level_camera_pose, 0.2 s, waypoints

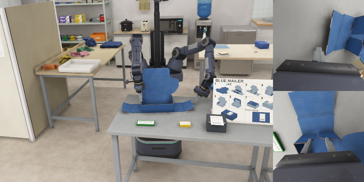R -4 827 1806, 10 99 -1, 6 0 100, 47. L 422 891 1840, -47 88 1, -88 -47 2, 0. Base. Camera 912, -2 39 92, 100 5 0
R499707702510599499506500600047 L605723710453588501412453502000 B500500500

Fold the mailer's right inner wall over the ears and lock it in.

R500707701510599500502500600060 L604724710453588501412453502000
